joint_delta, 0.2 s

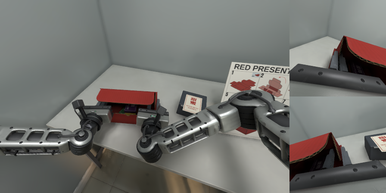R joints 72 11 -116 111 -15 -110 116, 462 -20 114, 99 -8 -10, -9 -99 -5, 22. L joints 57 57 -102 127 -38 -77 111, 473 198 114, 99 -1 -11, 0 -100 6, 2. Torso joints 368. Base. Head 3 43. Camera 122 4 466, 73 4 -69, 5 -100 0

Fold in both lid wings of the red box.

R499515512542533505475500 L550526518533625545429498 B500500500
